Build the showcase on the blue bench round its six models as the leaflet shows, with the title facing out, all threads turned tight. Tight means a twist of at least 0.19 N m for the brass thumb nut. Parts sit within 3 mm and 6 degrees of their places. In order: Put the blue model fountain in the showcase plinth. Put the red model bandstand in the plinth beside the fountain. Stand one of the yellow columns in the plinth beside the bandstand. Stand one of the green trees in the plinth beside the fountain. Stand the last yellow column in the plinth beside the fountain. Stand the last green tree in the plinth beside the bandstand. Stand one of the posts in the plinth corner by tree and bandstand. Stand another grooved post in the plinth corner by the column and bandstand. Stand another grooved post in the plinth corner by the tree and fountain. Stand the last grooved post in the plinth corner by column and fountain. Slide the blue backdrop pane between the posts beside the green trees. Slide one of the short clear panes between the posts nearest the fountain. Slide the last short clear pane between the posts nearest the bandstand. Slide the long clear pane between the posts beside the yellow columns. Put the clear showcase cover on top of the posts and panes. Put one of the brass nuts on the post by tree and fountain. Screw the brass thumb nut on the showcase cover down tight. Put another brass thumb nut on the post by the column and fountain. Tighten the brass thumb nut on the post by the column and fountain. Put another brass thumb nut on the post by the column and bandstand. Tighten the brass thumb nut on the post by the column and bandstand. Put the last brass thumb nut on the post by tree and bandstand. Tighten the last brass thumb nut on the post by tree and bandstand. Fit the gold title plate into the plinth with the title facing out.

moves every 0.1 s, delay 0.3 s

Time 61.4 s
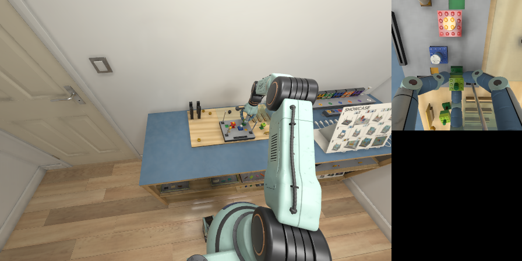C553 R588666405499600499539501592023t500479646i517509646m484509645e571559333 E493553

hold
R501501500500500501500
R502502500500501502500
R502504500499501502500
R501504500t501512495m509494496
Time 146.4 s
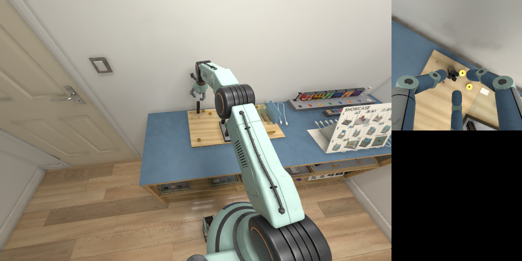C553 R507646439492594533599504513038t500473647i523513647m477513647e532569336 E493553

R500533499
R500528500
R500523500
R500516500
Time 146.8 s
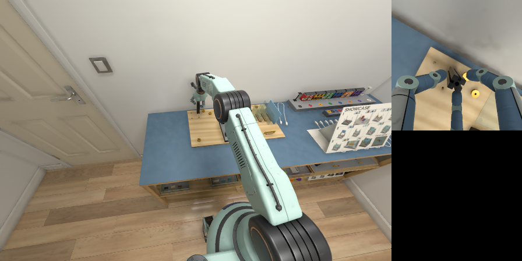C553 R507661439492594533599504513038t500473647i523513647m477513647e531576338 E493553

R500508500
hold
hold
Rt500506500i495497500m505497500
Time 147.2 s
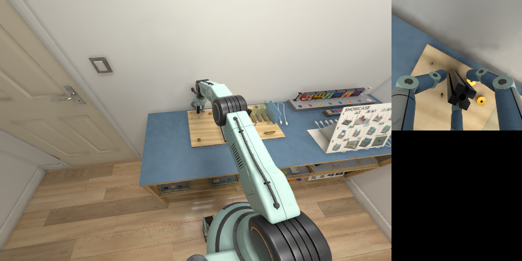C553 R507668439492594533599504513038t500473647i523513647m477513647e531581338 E493553

Rt500510500i491495500
Rt500505500i496498500
Rt500505500i495497500m505497500
Rt500503499i495497498m505497498
Rt500510496i487493494m512493494
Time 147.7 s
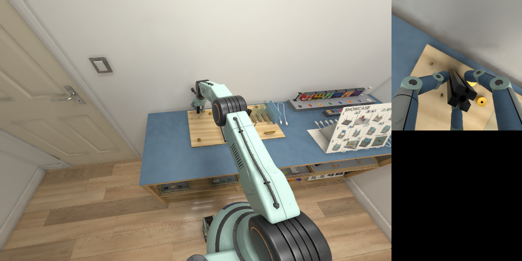C553 R507668439492594533599504513026t500480647i518510647m481511647e531581338 E493553

Rt500512494i484491491m515491491
Ri485492492
Rm514493493
hold
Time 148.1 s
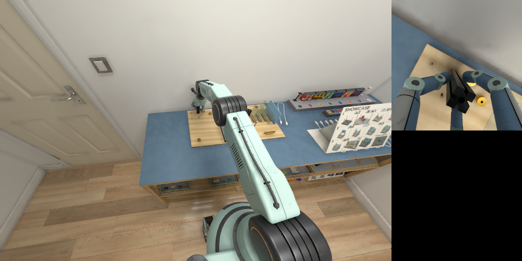C553 R507668439492594533599504513023t500482646i517509646m482510646e531581338 E493553

hold
R500494500t500510496
R500488500
R500485500
R500486500
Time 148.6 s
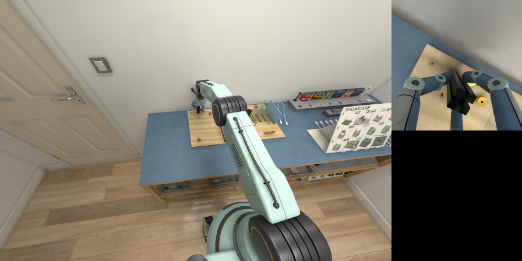C553 R507667439492594533599504513022t500482646i517509646m482510646e531580338 E493553

R500492500t500510495i485493492m515493492
Rt500511494i483492491m517492491
hold
hold
